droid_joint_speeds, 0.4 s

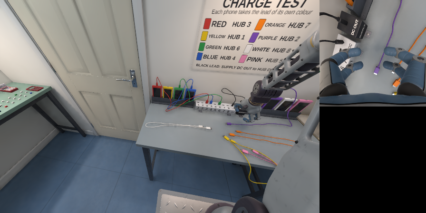R joints 23 34 112 -14 13 146, 821 -249 923, 31 -19 -93, -88 -43 -21, 46, tips 18 -31 130, 18 31 130, -18 31 130, -18 -31 130. Torso joints 438. Base. Head 9 42. Camera 282 203 1415, 73 11 -67, 15 -99 0

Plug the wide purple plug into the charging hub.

[0.00, 0.21, -0.33, 0.38, 0.78, 0.26, 0.63, 0.000, 0.000, 0.000, 0.000, 0.000, 0.000, 0.000, 0.000, 0.000, 0.000, 0.000, 0.000, 0.000, 0.000, 0.000, 0.000, 0.00, 0.00]
